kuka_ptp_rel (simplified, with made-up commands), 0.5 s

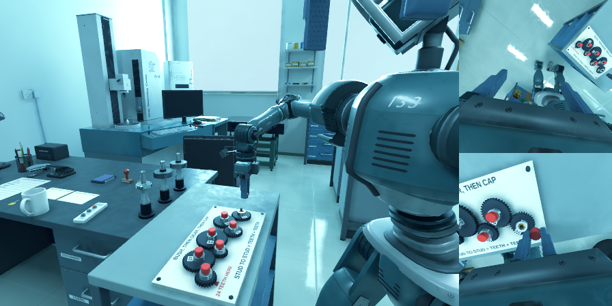R joints 71 90 -88 132 -101 77 -110, 294 -352 89, 0 0 -100, -45 -90 0, 21. L joints -11 141 46 96 144 -104 40, 341 239 492, 0 0 -100, 0 -100 0, 110. Torso joints 418. Base. Camera 462 427 445, -14 -96 -26, -99 14 0

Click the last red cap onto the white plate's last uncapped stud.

R: PTP_REL {A1 3.12, A2 -7.22, A3 -6.24, A4 -2.24, A5 -3.07, A6 -1.48, A7 5.34}
R: GRIP(0.0)
L: PTP_REL {A1 -0.02, A2 -0.25, A3 -0.12, A4 0.55, A5 -0.16, A6 0.38, A7 0.14}
SET_torso({t1 2.7})
